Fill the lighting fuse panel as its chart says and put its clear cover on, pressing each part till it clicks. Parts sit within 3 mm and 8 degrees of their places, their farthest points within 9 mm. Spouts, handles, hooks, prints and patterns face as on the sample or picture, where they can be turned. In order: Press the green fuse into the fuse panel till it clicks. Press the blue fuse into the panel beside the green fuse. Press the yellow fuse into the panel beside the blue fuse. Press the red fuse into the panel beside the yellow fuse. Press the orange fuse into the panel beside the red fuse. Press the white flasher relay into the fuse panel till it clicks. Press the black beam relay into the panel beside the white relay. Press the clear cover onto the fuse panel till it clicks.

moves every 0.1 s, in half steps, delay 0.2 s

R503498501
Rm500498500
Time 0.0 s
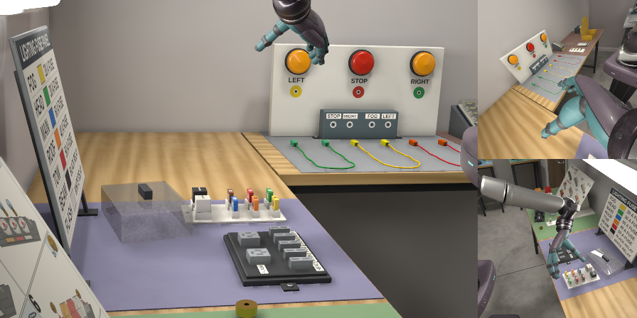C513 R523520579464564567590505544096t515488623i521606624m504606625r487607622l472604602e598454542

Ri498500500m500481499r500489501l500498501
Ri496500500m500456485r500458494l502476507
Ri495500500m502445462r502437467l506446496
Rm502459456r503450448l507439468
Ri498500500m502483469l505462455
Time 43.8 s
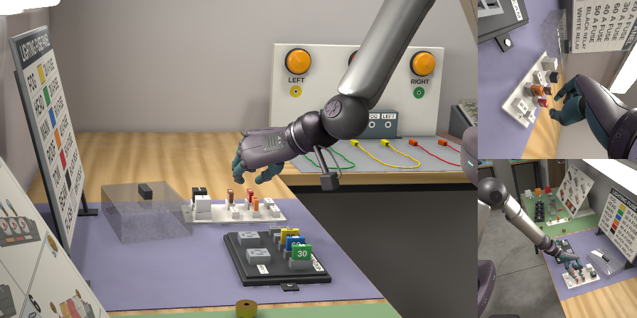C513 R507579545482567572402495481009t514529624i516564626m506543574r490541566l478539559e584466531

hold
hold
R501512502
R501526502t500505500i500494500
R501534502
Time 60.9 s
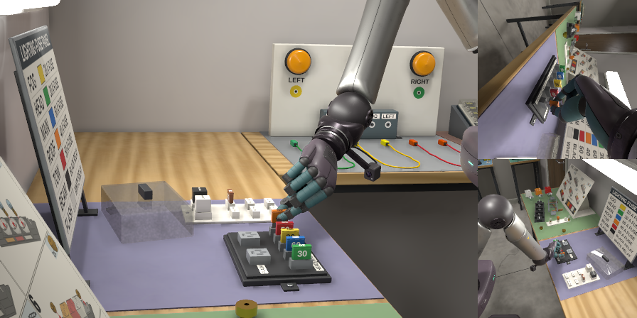C513 R520581503427566484517495402000t514536624i516555626m507544565r490543557l478542552e576466565

R500508511488500497500t506533483i507466480m500500499
R500510511488500497500i507466479r500501499l500501499
R500516509t506532483i507465479m500500498
R501520508r500501498
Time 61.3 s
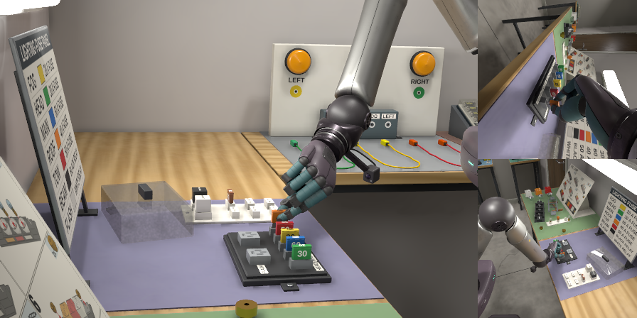C513 R520582503428566480518490402000t514539623i516554626m507545564r490542558l479541553e574468567

R499526507l500500499
R499526507
hold
R500522509
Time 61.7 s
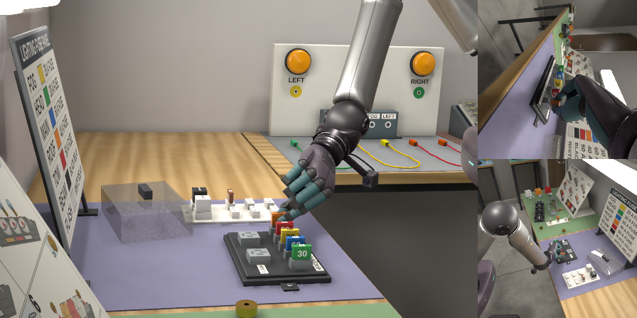C513 R520583503427565478518487402000t512540623i516555626m507545564r490543556l478542551e572470568

hold
hold
hold
R500504504
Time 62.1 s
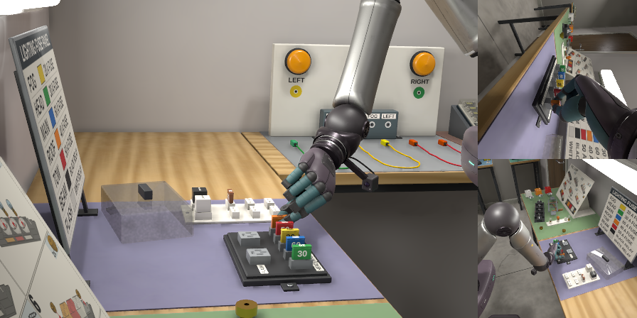C513 R520584504427565478518487403000t512540622i516555626m507545564r490543556l478542551e572471568

R501494502
R502494499
hold
Rt505531484m500501499
hold
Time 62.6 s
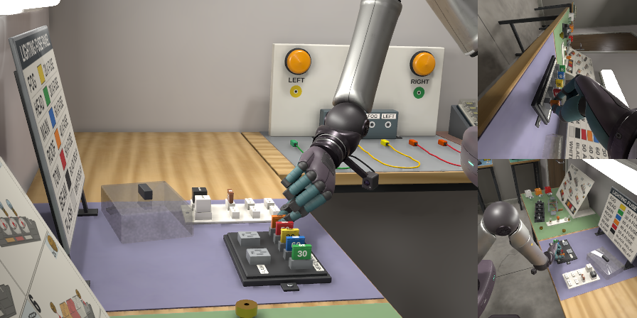C513 R520584503428566479518488402000t514540623i516555626m507544563r490543556l478542551e572470568

hold
Rt502517493i503481492
Rt500501500i500501500m500499501
R502500504t500498500i499502500
Rt499496500i497504500
Rt500493500i498508499m500499503r500499502l500499501
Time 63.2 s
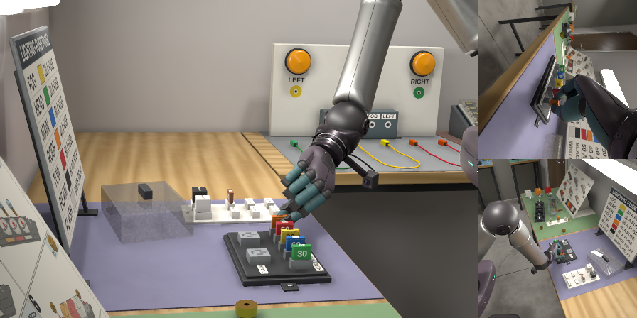C513 R520584504428566479517488402000t514538623i518557626m507545563r490543556l478542551e573469568

Rt501492501i498507499m500499505r500497503l501497503
Rt501496501i499504500m500500504r500498506l501498505
Ri499502500m500498504r500499504l500499503
R502498499m500498504l500500502
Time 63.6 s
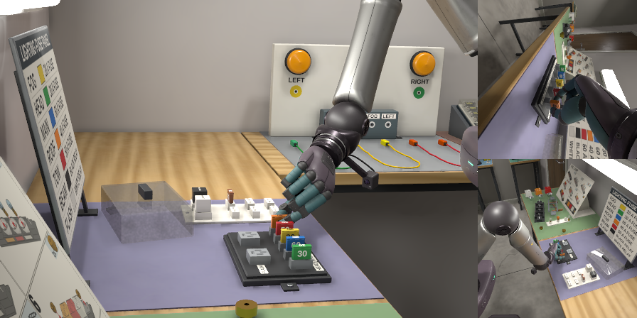C513 R520584504428566479517488402007t514531624i516562625m507544567r490541558l478539553e573470568

R502496499r500500502l500501503
Rm499500502
Rm499501502r500500502
R503488501r500500502l500500501
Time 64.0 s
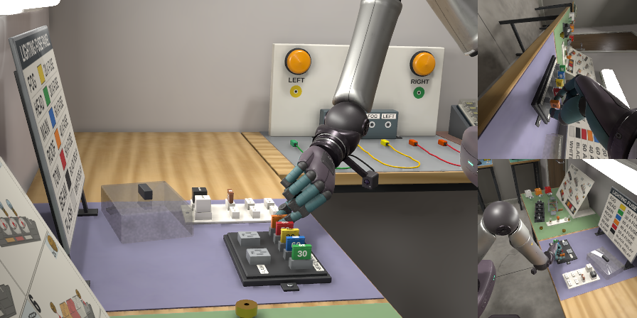C513 R520584504428566479517488402006t515531624i515562625m507542571r490540563l478539557e573469568

R503472501r500500502
R503456501i499502501m500501501r500500502
R503446501m500501501l501499501
R503454501i500499500m500501501
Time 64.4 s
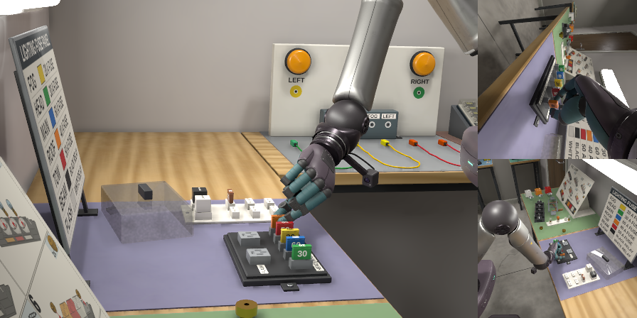C513 R520581503428566479517488402008t515531624i515564625m506542573r490540565l478540559e575467568

R502470504
hold
R501494502
hold
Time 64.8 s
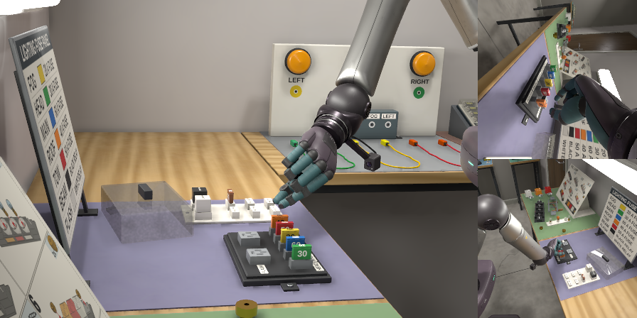C513 R520575504428566479517488402008t515531624i515564626m506543574r490540566l479539559e580463569

hold
hold
Rt500495501i500506501m500500504
Rt500483502i499520502m499505523
Rt500468501i505532501m498528544
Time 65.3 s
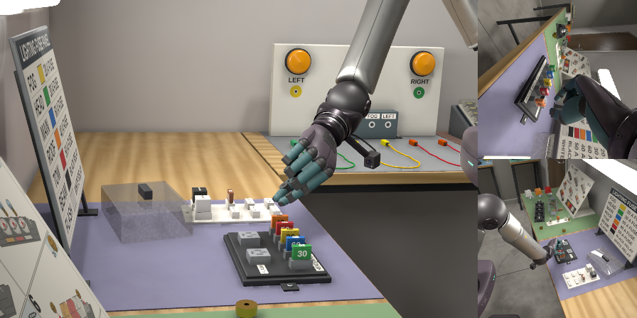C513 R520575504428566479517488402009t515530625i515565626m506543575r490540566l479539559e580463569

Rt501465498i508532498m498552544
Rt501474496i507521496m501555525
Ri505510497m502533506
Rm502516500
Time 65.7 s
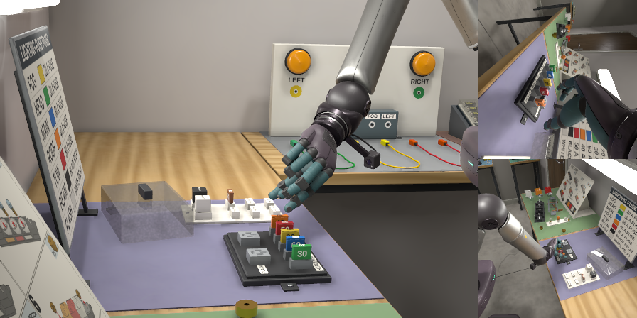C513 R520575504428566479517488402078t515497625i521599626m504580623r490540566l479539559e580463569

hold
hold
R486496513503500497500t500518502i500491500m500488500
R468494526505498491500m500488500
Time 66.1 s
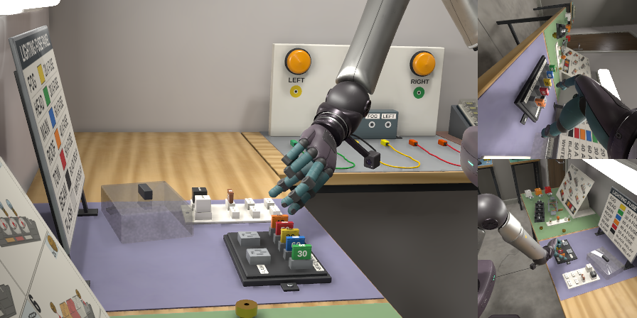C513 R520575504428566479517488402096t515488623i524601626m506605625r490540566l479539559e580463569

R438494548509498485500t499516501i500491499m500488500
R414498567512498479500t500512500i500492499m500488500
R396500582515500476500t500513500i500490500m500488500
R387500590516500473500t500513500i500488500m500488500
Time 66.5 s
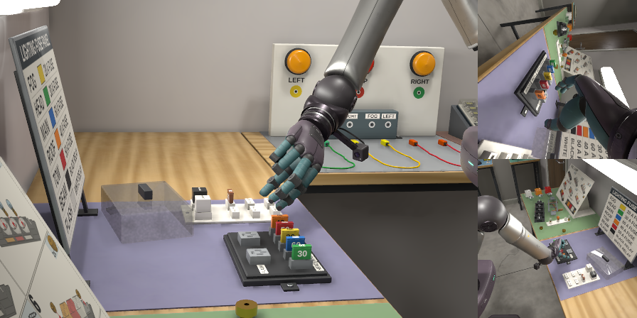C513 R512574509433572481518490402067t515508625i524590625m506590625r490540566l479539559e580464572

R387500590518500472500t500504500i500488500m500488500
R394504585518498472500t500502500i500494500m500495500
R417514568515498476500t500502500i500495500m500495500
R443522550513500481500t500504499m500498499
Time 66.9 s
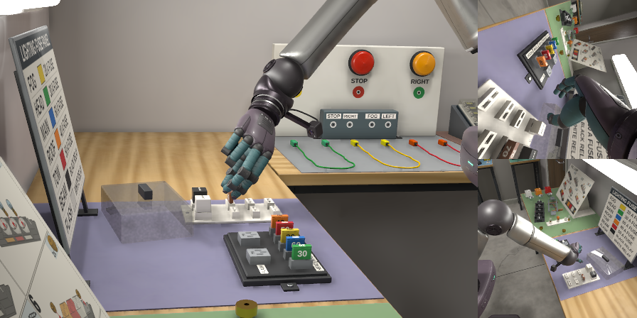C513 R496575522443581486517495402043t515518625i524577625m506576625r490540566l479539559e576466571

R471520528508500488500t501516497i499492499m500492498r500500498l500501498
Rt500505499i500497499m500497499r499500500l500501500
Rt500497501i500501500m500501501l500500501
Rr500500501
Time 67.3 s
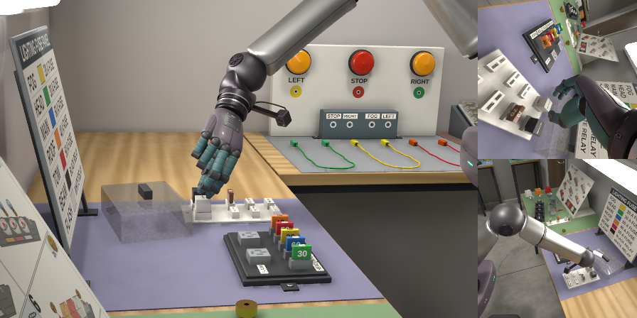C513 R487578530452587491518500402026t516529623i523570625m506570624r490540565l479540558e569473566

Rm500502501
hold
R502506499
R502518499
R502528499t500506500i500495500m500495500
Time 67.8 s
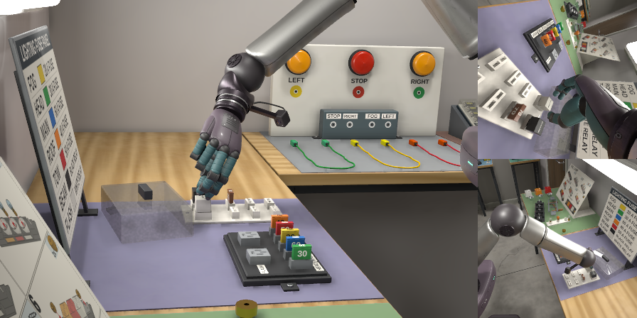C513 R487579530452587491518500402037t515521625i523573625m506573625r490540566l479539560e569473566

R503532501
R503526501t500506500i500495500m500495500
Rt500505500i500495500m500495500
R503506501t500505500i500495500m500495500
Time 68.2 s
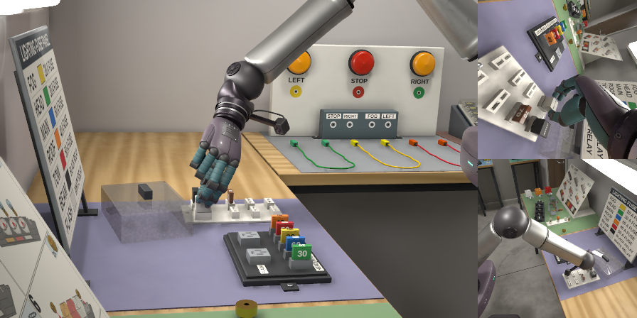C513 R487583530452587491518500402027t515527625i523568625m506568625r490540566l479539560e567476566

Rt500499500i500495500m500495500
Rt501513496i499495498m500494497r500500499l500500499
Rt503527490i499489496m500489495r500500497l500500497
R502498504t505538483i498485494m499485492l501500497
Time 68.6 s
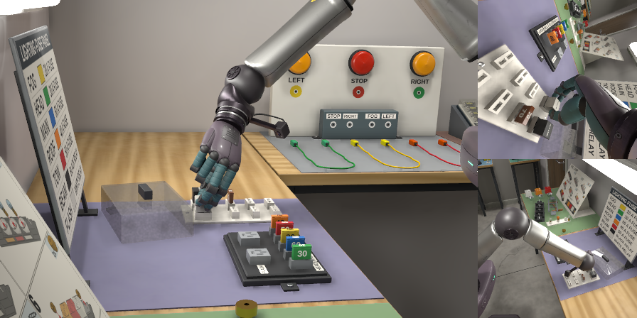C513 R487584530452587491518500402023t514527625i523564625m506564626r490540566l479539560e567476566

R503488503t505536484r500500497
R503472501i498483494m499483492r500500497l501501497
R506446493
R511428482r500500497l500500498
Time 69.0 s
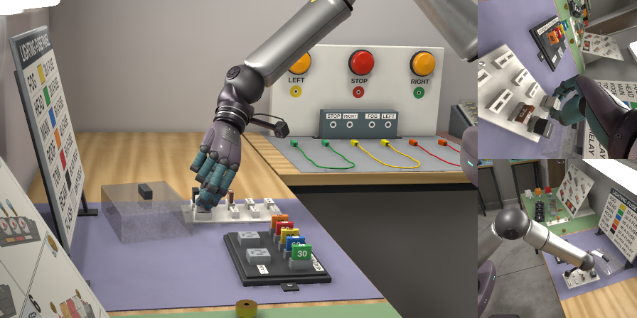C513 R487583530452587491518500402020t515530624i524565625m506565625r490540562l479539556e567475566

R525436449r500500497l500500498
R540458414
R554480386r500501498l500501498e528474461
R560492374e523478459
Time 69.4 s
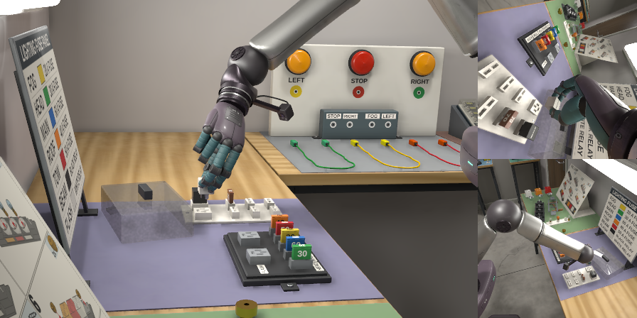C513 R489574525452587491518500402020t515530624i524565625m506565625r490540559l479540554e571471564

R561496372e520484458
R561496372r499501499l500501499
R561498372
R561498372
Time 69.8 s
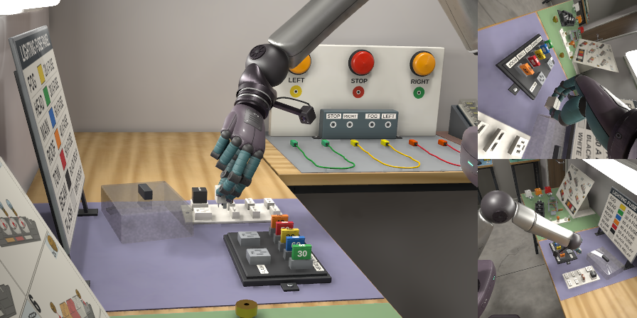C513 R498573502452587492518500402020t515530624i524565625m506565625r490541557l479541552e576466555

R560502374t506535485r500501499
R555506383
R543520415
R527532448
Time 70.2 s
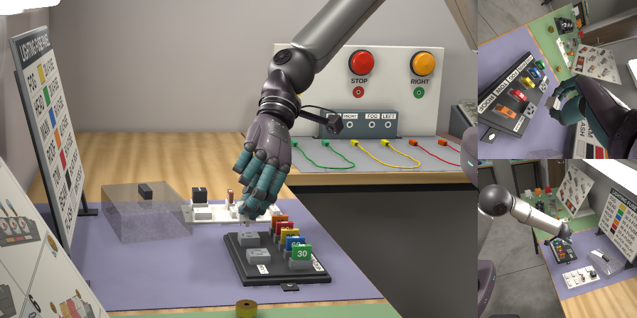C513 R506573484452588491518500402020t515530624i524565625m506565625r490542556l478542551e578465549

R512530479
hold
R503504501
hold
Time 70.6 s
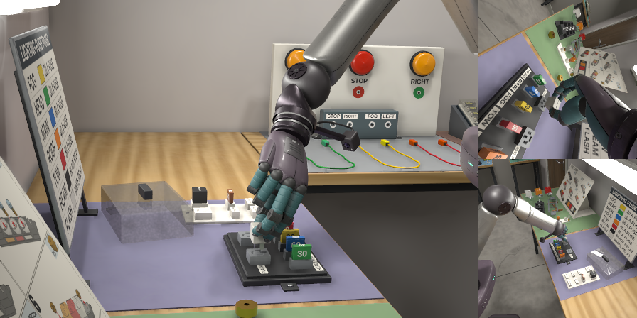C513 R510578475452588492518500402020t516530624i524565625m506565625r490542556l478542551e576468544

hold
hold
R502502504499500503500e491504513
R502506504
R502510505497500503500
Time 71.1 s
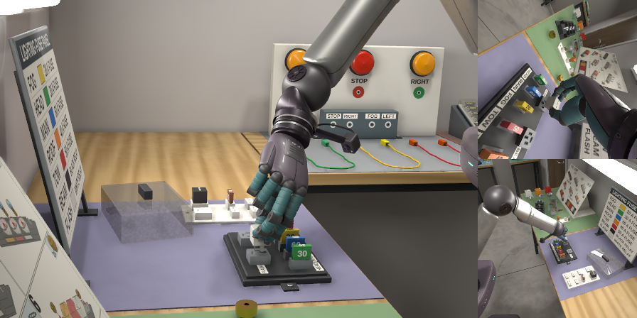C513 R510578475452587491518500402020t516530624i524565625m506565625r490542556l478542551e576468544

R502512504
R502512504
R503512501
R503510501
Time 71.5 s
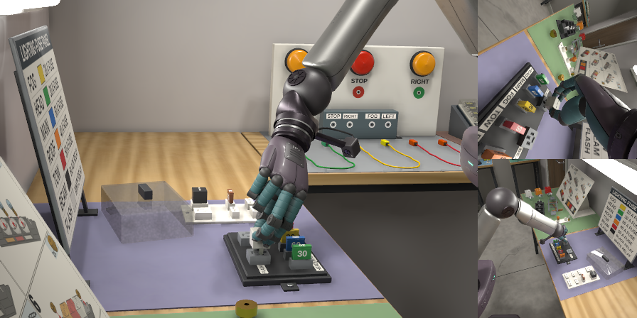C513 R510579475451587491518499402020t516530624i524565625m506565625r490542556l478542551e574469547

hold
hold
hold
R500514509492506497500
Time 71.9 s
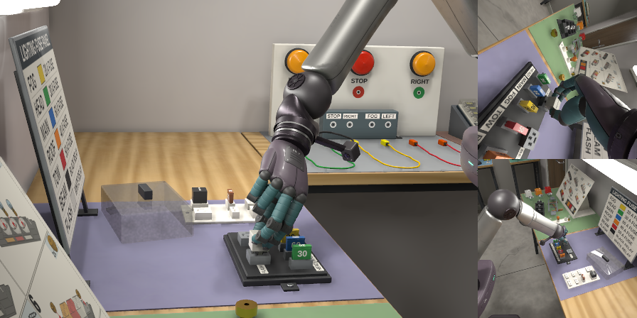C513 R510580475451586490518499402020t515530624i524565625m506565625r490542556l478542551e573470548

R497522519482512495500
R496524526475512494500
R496522526478508495500e454548589
R498522514495504498500t505534484r500501499e475528538
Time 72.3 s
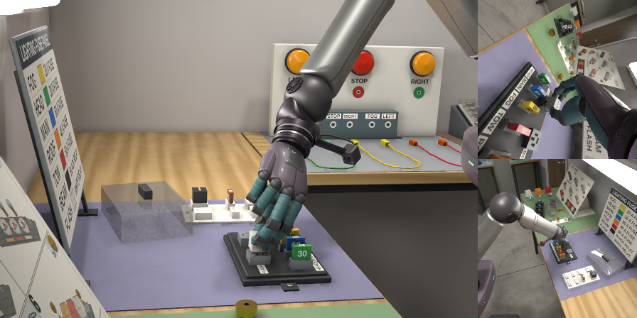C513 R510581476451586487515493401020t514530624i524565625m506565625r490542556l478542551e571471551

R500522500514504502500
R499524494521500504500
R499526494521498504500
hold
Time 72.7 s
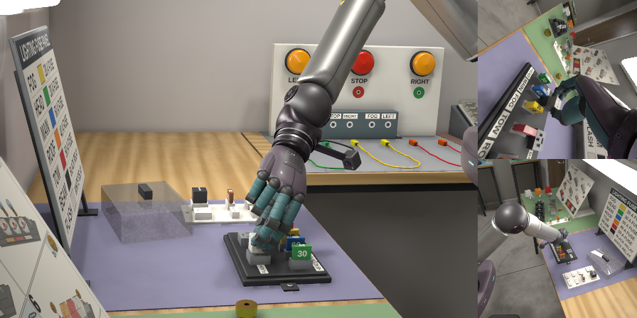C513 R510582476451586485513490401020t512532623i524566625m506567625r490543556l478542551e567475560

hold
hold
hold
R500514504504498498500
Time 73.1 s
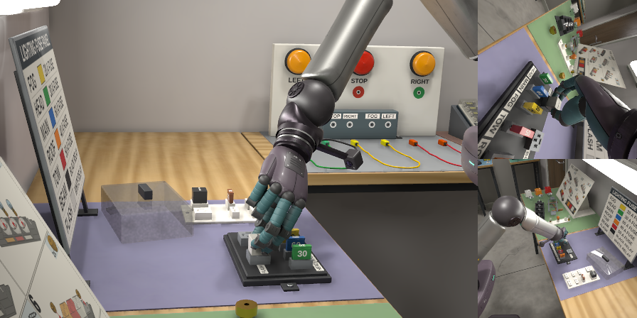C513 R510582476450586490514496401020t512531623i524565625m506566625r490543556l478542551e569473553

R501506502506496499500
R501500502506494499500
R503494501506492499500
R503492501
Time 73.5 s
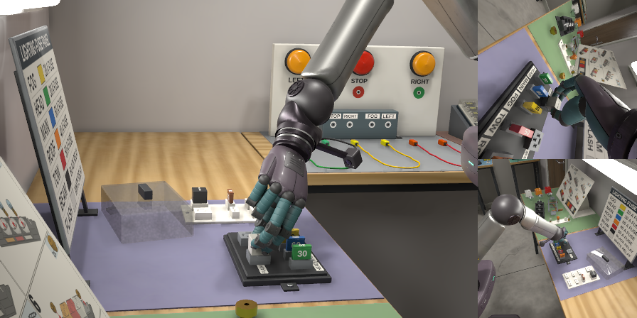C513 R510582475450586490515498401020t513531623i524565625m506566625r490543556l478542551e571472550

hold
hold
hold
hold
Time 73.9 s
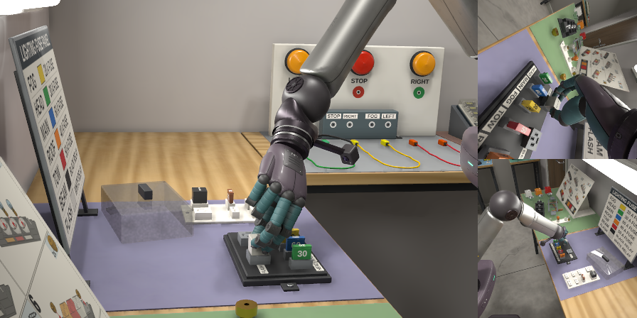C513 R510582475451587490518499402020t514531624i524565625m506566625r490543556l478542551e572471548

R504496500501500502500t501518494i498491498m500491497
R504498500t499500500i500499500m500499500
Rt500498500i500502500m500502500
R503498503t500497500i500504500m500504500
R503496503t501493500i500508500m500507500r500499502l500499501
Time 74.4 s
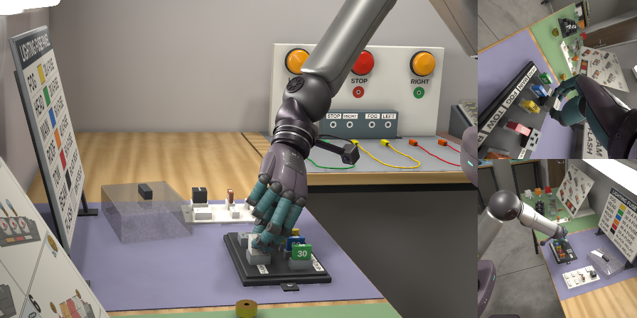C513 R510582475451586491518500402024t514528624i524566625m506567625r490543556l478542551e572471548

R503494503t501492500i500506500m500505500r500497503l500498504
R501486502t501495500i500502500m500502500r500498506l500499503
R501478502t500499500r500499504l501499505
R501470502
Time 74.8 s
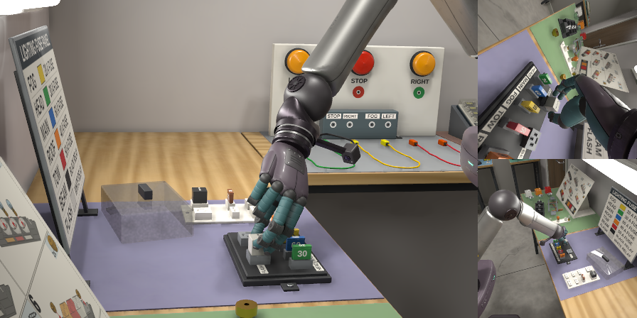C513 R510581475451586491518500402037t515521624i524573625m507573625r490540559l478540554e573470548

R503468503r500500502l501499504
R503476503r500500502l500500502
R503486501r500500502l500500502
Rr500500502
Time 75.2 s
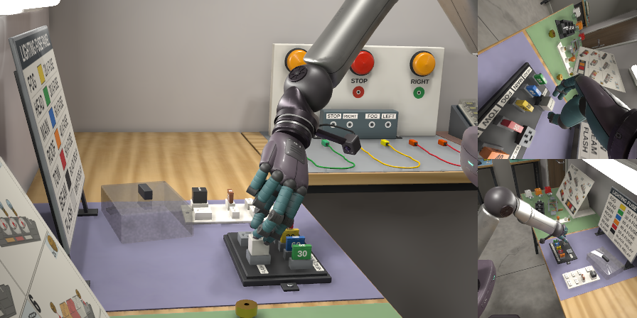C513 R510577475450586491518500402036t515521624i524572625m507572625r490540562l479539558e575468547

Rr500500502
Rr500500502
hold
R498496510i500501500m500501500
R494494525
